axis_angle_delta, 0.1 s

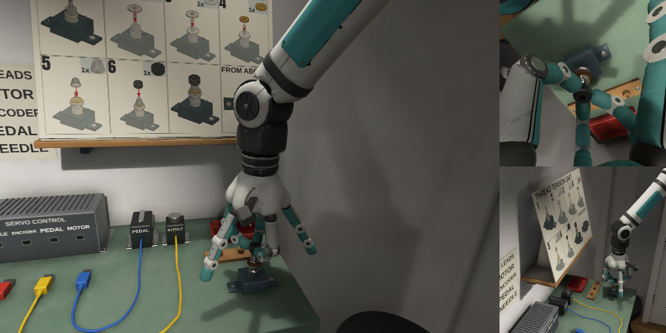R 333 479 72, 0 0 -100, 84 54 0, 16, tips 0 -16 132, 95 -31 143, 10 13 133, -9 13 132, -96 -31 142. Camera -93 435 368, 94 13 -31, 16 -99 5

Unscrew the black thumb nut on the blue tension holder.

position: 0.0 0.0 0.1; rotation: 0.00 0.00 1.00 27.0; gripper: 0.2; thumb: 0.0 0.5 -0.4; index: -0.3 0.1 0.1; middle: -0.3 -0.5 -0.4; ring: 0.3 -0.4 -0.4; little: -0.1 -0.1 -0.1
